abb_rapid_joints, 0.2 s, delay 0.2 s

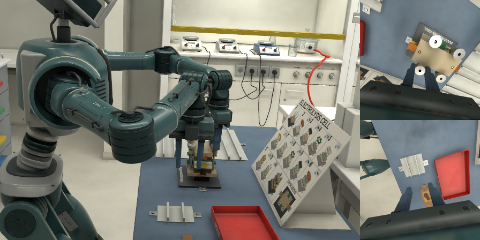R joints 82 66 -73 126 94 -100 -22, 355 -258 171, 0 0 -100, 99 -13 0, 42. L joints 91 11 -92 78 -88 88 73, 489 -4 128, 0 0 -100, -10 100 0, 24. Torso joints 385. Base. Camera 128 -1344 619, 17 94 -29, 99 -16 5
T_ROB_R: MoveAbsJ [82.3,66.1,-73.2,126.5,93.6,-99.7,-22.1], vmax, fine, tool0;
T_ROB_R: g_MoveTo 41.7;
T_ROB_L: MoveAbsJ [91.0,10.5,-92.3,78.4,-88.5,88.2,73.3], vmax, fine, tool0;
T_ROB_L: g_MoveTo 24.1;
Set_torso [385.4];
Set_base [0.0,0.0,0.0];

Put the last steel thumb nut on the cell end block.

T_ROB_R: MoveAbsJ [82.3,66.1,-73.2,126.4,93.6,-99.7,-22.2], vmax, fine, tool0;
T_ROB_L: MoveAbsJ [90.6,10.3,-91.8,78.0,-89.0,88.6,19.9], vmax, fine, tool0;
T_ROB_L: g_MoveTo 0.4;
Set_base [0.0,-0.1,0.0];
